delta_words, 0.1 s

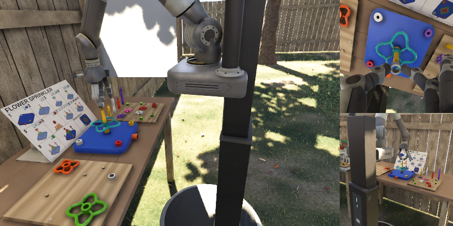R -356 361 919, 0 100 -2, -10 2 100, 20, tips 0 -24 175, 30 103 173, 0 19 178, -30 96 176. Base. Camera 559, -2 43 90, 100 5 0

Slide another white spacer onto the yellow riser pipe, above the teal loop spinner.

R left 1 down 4 near 1 tipaway 1 close 15t500511496i500505497m500483494r500500500 B500500500
